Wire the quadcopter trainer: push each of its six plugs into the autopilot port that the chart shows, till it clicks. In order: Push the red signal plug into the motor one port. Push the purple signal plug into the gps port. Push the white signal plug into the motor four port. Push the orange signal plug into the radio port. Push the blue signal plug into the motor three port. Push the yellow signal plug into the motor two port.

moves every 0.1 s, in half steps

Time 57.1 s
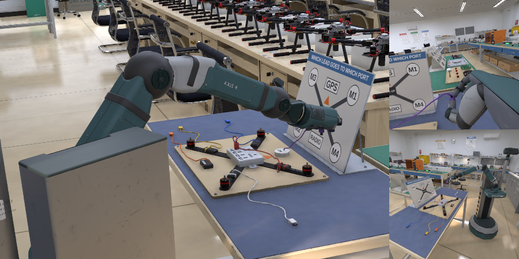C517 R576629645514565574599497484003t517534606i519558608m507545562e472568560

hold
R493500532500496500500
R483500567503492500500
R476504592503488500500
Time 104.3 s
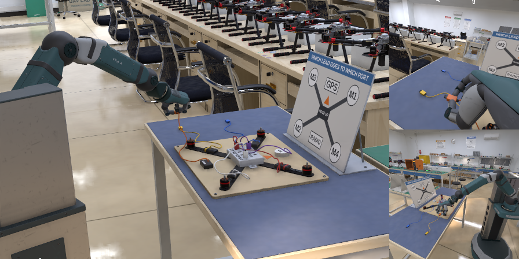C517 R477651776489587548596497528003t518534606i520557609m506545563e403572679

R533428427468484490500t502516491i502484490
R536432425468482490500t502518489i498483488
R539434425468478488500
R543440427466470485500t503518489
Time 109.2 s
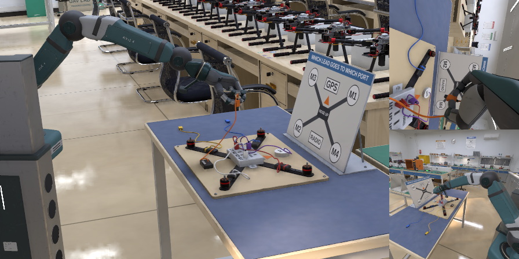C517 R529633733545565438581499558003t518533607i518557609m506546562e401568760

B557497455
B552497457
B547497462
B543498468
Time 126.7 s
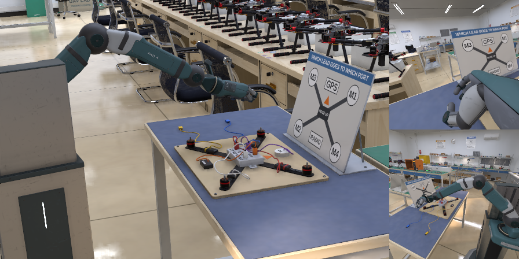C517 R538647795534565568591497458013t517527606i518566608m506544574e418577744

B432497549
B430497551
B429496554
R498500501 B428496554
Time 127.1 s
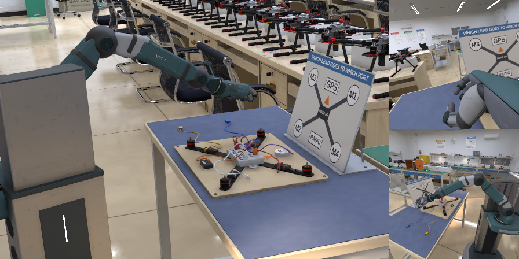C517 R536647794522565573596497473013t517527606i518566608m506544574e426577725

B428496552
B429496551
B432496550
B435497548
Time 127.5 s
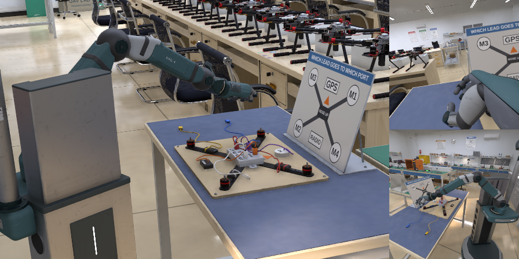C517 R535647793510565575599497489013t517527606i518566608m506544574e437577708

B438497545
B442497542
B446498538
B452498533
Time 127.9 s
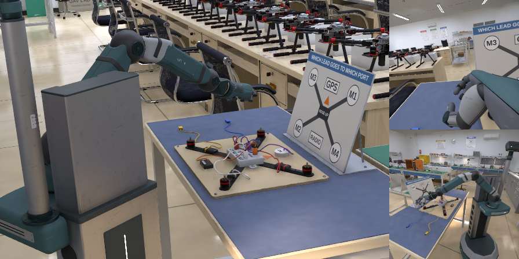C517 R534647793502565576600497500013t517527606i518566608m506544574e448577695

R502500499 B458499529
B465499524
B472499519
B480499514
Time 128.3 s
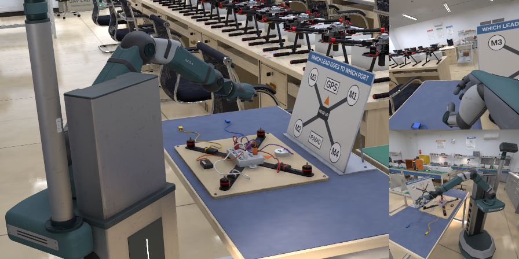C517 R533647792495565576600497509013t517527606i518566608m506544574e456577688

R500500500 B487500507
hold
hold
hold
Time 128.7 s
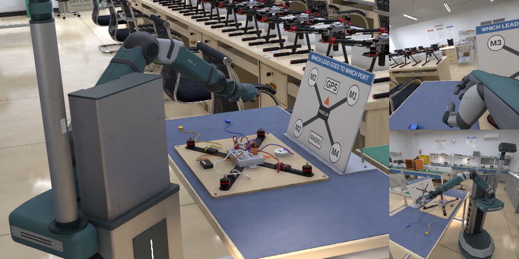C517 R535647791495565576600497509013t517527606i518566608m506544574e458577686

hold
hold
hold
hold
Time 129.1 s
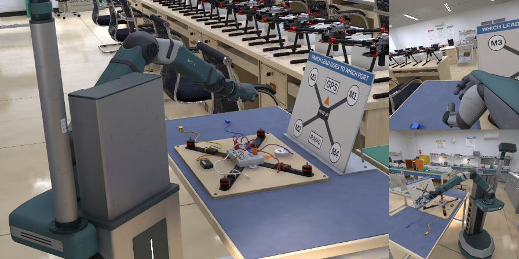C517 R534647792495565576600497509013t517527606i518566608m506544574e458577686

hold
hold
R493516519500498500500
R484534540500494500500
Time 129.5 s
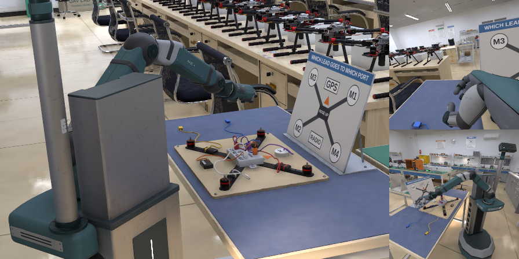C517 R534648793494565576599497510013t517527606i518566608m506544574e458578687

R477548556499492498500
R472552563499490498500
R471556564500490500500
R472558566500492500500
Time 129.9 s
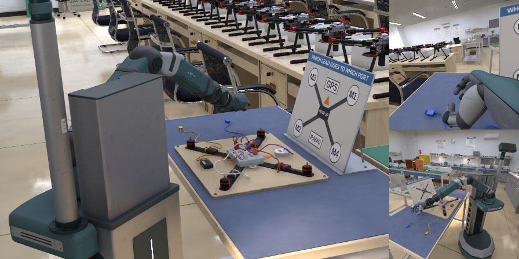C517 R527661808488566574598497518013t517527606i518566608m506544574e460589696

R474556565500492500500
R473552560500492500500
R479542549500494500500
R484532537500494500500
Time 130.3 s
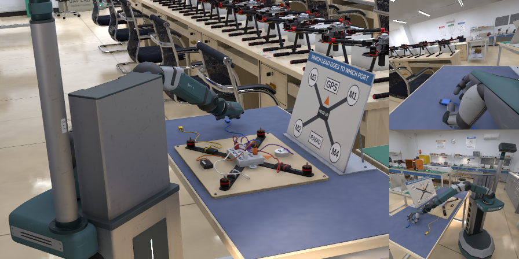C517 R523671819485566573597498523013t517527606i518566608m506544574e460602704

R490516519
R497504505
hold
R500500500500500500500
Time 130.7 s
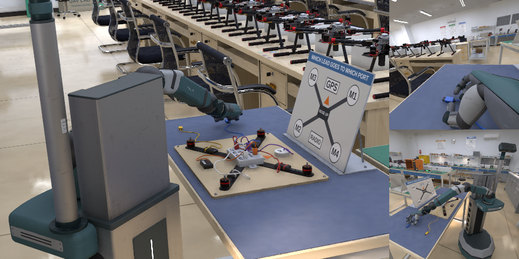C517 R521673821484566573597497524013t517527606i518566608m506544574e460605706

R501500502
R506506513
R512516524
R508526519
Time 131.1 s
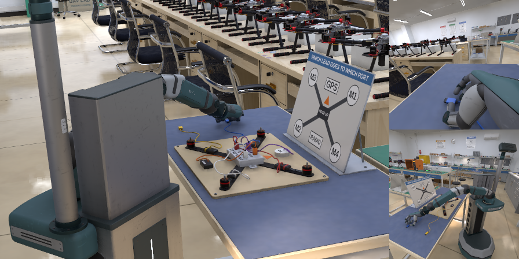C517 R523675825484567573597498524013t517527606i518566608m506544574e461611707

R502526506
R500514500
R500508500499500498500
hold
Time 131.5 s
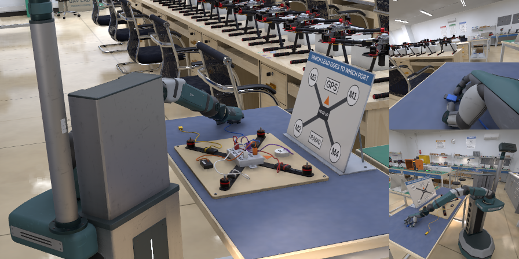C517 R523677825484567573597497524012t518528606i518566608m506544574e461614708

Rt499505501i500495500
hold
Rt499504500i500495500
Rt499503500i501495500
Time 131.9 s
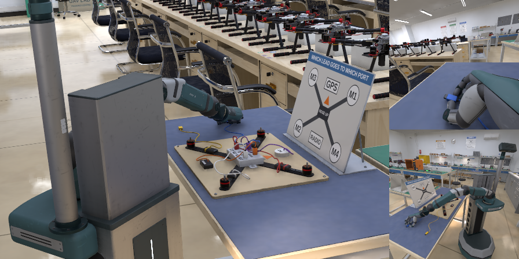C517 R523677825484567573597497524007t519531607i518562608m506544574e461614708

Ri501495500
Rt499502500i501495500
Rt499498500i500499500
Rt499502499i500496498m500500499
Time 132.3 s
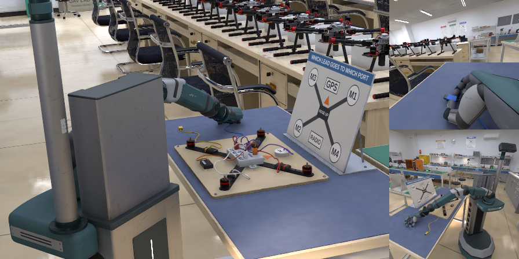C517 R523677825484567573597497524004t519532606i519558608m506543574e461614708

Rt499505497i501494496m500500497
R499506498t499508497i501492496m500500497
Rm500500497
Rm500500497
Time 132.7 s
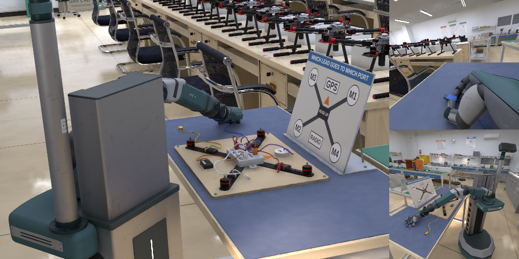C517 R523677825484567573597497524003t519533606i518558608m506544571e461614708

Rm500500497
Rm500500497
hold
Rt500509495i502490495m500500497
R500500500t500515492i503485491m500500497
R500492497t501517490i504483489m500500497
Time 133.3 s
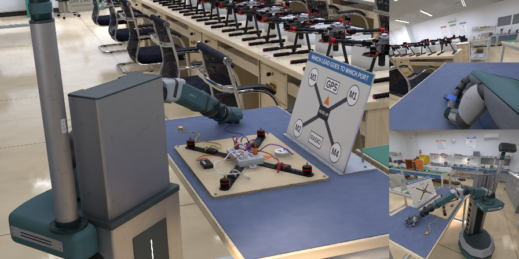C517 R523677825484567573597497524003t519533606i518558608m506544567e461614708

R500480494t501518490i504482489m500501497
R502468490497500500500t501514492i503485491
R506454479487496498500t500510495i502489494m500501498
R508440469475490492500t500509496i502491495
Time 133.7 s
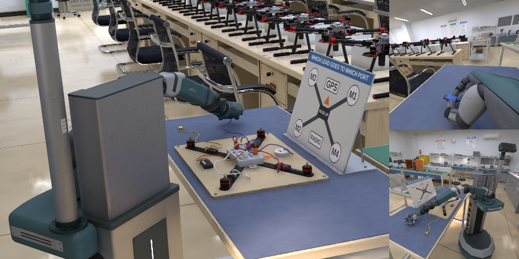C517 R524671823484570570597497525003t519533607i518557609m506545563e461608706

R506440455463482487500t500509495i502490494
R503450445454474484500t500511494i502488493
R500460445453468479500t501513493i503487492
R499464446455462478500t501515492i503485491
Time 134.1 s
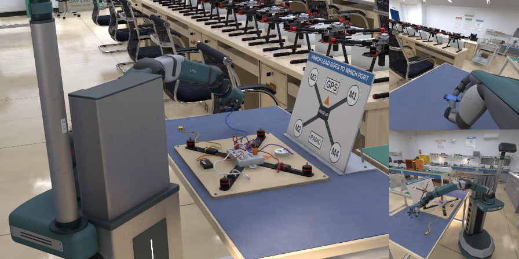C517 R525661811483589543590496543003t519533607i518557608m506545562e461598701

R497470447459460477500t501516491i504484490
R497474450464458476500t501518489i504482488
R495478451467456473500
R494480453471454472500
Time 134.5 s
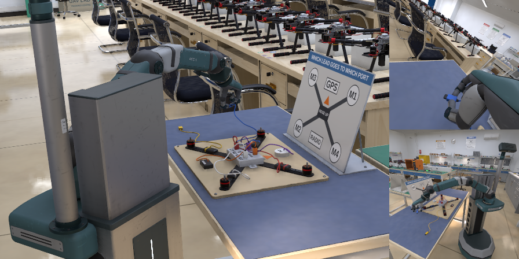C517 R524656798493599512571497570003t519533607i518557609m506545562e460591698

R492484454475454471500t501516491i503484489
R492486454478454469500t501515492i503485490
R491486452480454467500t501513493i503487491
R490486451483454465500t500508496i501491494
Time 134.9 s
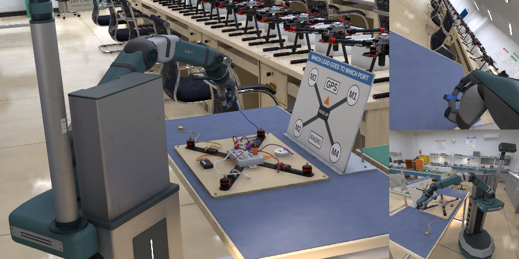C517 R523652788515599497542497591003t518533607i518557609m506545562e456581692

R487488448486456462500
R486490444489458459500t500509495i502490494
R483492441492460457500t501508496i502491495
R484494438495464454500t501510495i502489494
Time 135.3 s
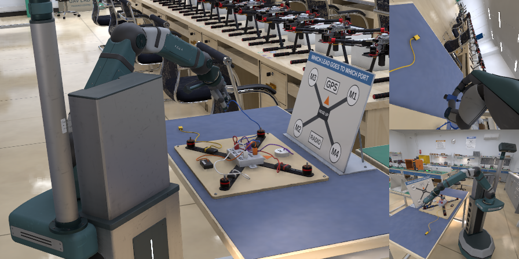C517 R521650776546589498511496599003t518533607i518557609m506545562e450569682

R483494433498468452500t501512494i503487492
R480496433500472450500t501514493i503486491
R481500440502480456500t501515492i503485490
R485502452503486466500t501517491i504483489
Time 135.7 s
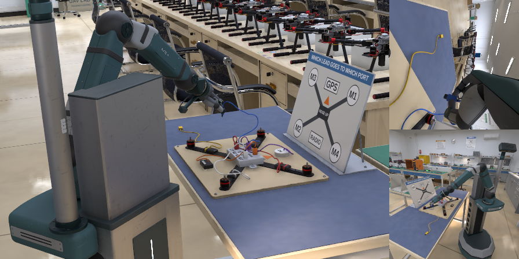C517 R518648763573567511488496599003t519533607i518557609m506545562e442560671

R494500474500494482500t501518490i504482488
R499500490500498494500t501516491i503484489
Rt501512494i503487492
Rt501508496i502491494m500500499
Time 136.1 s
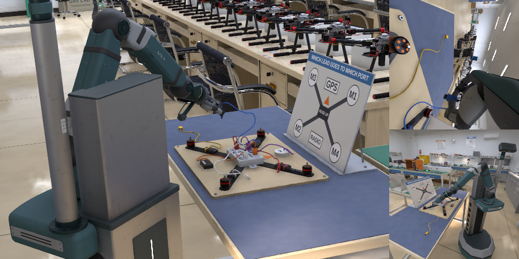C517 R517648760578561514485497599003t518533607i518557609m506545562e441558669

hold
hold
Rm500500501 B502500498
B506500493
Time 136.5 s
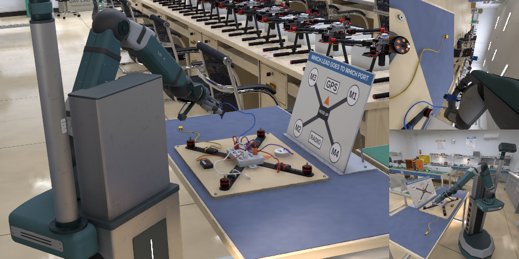C517 R517648760578561514485497599003t519533607i519557608m506545562e441558669

R498500501 B512500485
B520500476
R500500500 B527499468
B533499461
